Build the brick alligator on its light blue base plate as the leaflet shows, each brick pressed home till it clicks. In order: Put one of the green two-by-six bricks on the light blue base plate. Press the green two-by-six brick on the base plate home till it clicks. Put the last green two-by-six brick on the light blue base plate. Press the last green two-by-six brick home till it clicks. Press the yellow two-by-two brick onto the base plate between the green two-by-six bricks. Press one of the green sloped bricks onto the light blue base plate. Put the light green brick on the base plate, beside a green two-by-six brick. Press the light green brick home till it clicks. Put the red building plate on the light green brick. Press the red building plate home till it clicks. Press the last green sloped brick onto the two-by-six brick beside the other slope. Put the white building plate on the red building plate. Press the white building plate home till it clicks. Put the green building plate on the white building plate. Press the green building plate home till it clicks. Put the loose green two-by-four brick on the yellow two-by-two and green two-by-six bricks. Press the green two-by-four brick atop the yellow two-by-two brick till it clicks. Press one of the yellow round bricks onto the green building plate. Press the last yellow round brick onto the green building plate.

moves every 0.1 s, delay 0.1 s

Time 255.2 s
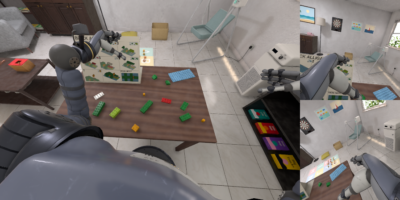C558 R605568311431551552562503578096t515488623i521606624m504606625r487607622l472604602e616608218 L468564358572556541526533409096t515512623i521394624m504394625r487393622l472396602e418619288

hold
R499500500
R496498501501499502500
R491496504501498506500e501499501
R485494506502497510500e502498500
R479492507502495514500e501499500
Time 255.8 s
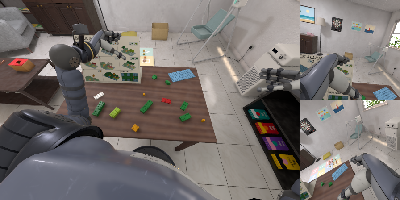C558 R603567312429547552561505579096t515488623i521606624m504606625r487607622l472604602e616608219 L468564358572556541526533409096t515512623i521394624m504394625r487393622l472396602e418619288

R473489508502494519500e501498501
R469486509502493523500e502498501
R466484508500491528500e502498502
R465482507498490533500e502498502
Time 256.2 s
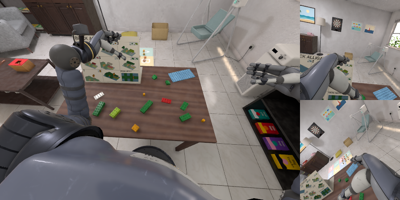C558 R591562315414524546550518585096t515488623i521606624m504606625r487607622l472604602e617607219 L468564358572556541526533409096t515512623i521394624m504394625r487393622l472396602e418619288

R466479506496490538500e502498501
R468478505492489542500e502498502
R472478506488488546500e502497502
R478481509483488550500e503497502
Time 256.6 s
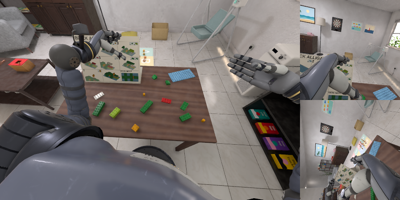C558 R575551318408476532519544588096t515488623i521606624m504606625r487607622l472604602e618606220 L468564358572556541526533409096t515512623i521394624m504394625r487393622l472396602e418619288

R486486512478488553500e503497501
R493493517473488556500e503497501
R500503522468488559500e503496501
R506516527464489560500e503496501
